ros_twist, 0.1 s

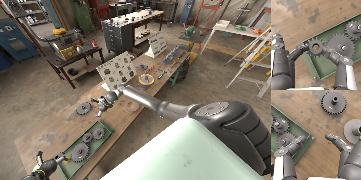R 582 -9 140, 34 50 -80, 86 -52 5, 46, tips 0 -32 144, 23 103 129, 0 31 146, -23 103 129. L 434 300 107, 57 -8 -82, -20 -98 -4, 24, tips 0 22 144, 23 -85 142, 0 -20 146, -23 -78 145. Base. Camera 119 -42 799, 55 -36 -75, -55 -84 0

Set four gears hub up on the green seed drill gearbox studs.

right_twist: {linear: {x: 0.000, y: 0.000, z: 0.000}, angular: {x: 0.00, y: 0.00, z: 0.00}}
right_gripper: {position: 0.046}
right_thumb: {thumb_x: 0.000, thumb_y: 0.000, thumb_z: 0.000}
right_index: {index_x: 0.000, index_y: 0.000, index_z: 0.000}
right_middle: {middle_x: 0.000, middle_y: 0.000, middle_z: 0.000}
right_ring: {ring_x: 0.000, ring_y: 0.000, ring_z: 0.000}
left_twist: {linear: {x: -0.013, y: -0.013, z: -0.006}, angular: {x: -0.01, y: 0.00, z: -0.05}}
left_gripper: {position: 0.010}
left_thumb: {thumb_x: 0.000, thumb_y: 0.000, thumb_z: 0.000}
left_index: {index_x: 0.000, index_y: 0.000, index_z: 0.000}
left_middle: {middle_x: 0.000, middle_y: 0.000, middle_z: 0.000}
left_ring: {ring_x: 0.000, ring_y: 0.000, ring_z: 0.000}
cmd_vel: {linear: {x: 0.000, y: 0.000}, angular: {z: 0.00}}
